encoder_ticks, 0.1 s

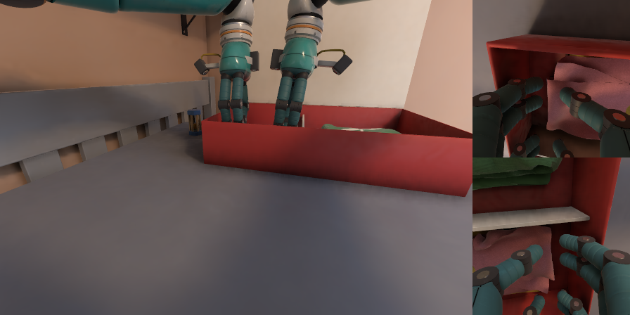R joints 107 33 -68 61 -83 94 60, 575 -25 869, -17 11 -98, -97 14 19, 18, tips 0 -18 145, 12 17 146, -12 17 146. L joints 105 32 -61 55 -91 101 36, 593 65 867, -19 -5 -98, 97 -16 -18, 18, tips 0 18 145, 12 -17 147, -12 -17 146. Torso joints 400. Base. Head 8 22. Camera 190 13 964, 92 13 -37, 14 -99 0
3270,2425,1277,2744,1099,3116,2727,18,0,-18,145,12,17,146,-12,17,146,3242,2413,1351,2672,1011,3200,2463,18,0,18,145,12,-17,147,-12,-17,146,400,0,0,2048,2138,2298

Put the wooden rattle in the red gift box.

3287,2441,1277,2776,1088,3116,2749,47,0,-34,145,12,33,146,-12,33,146,3249,2435,1360,2717,1008,3192,2484,47,0,34,145,12,-33,147,-12,-33,146,400,0,0,2048,2138,2298
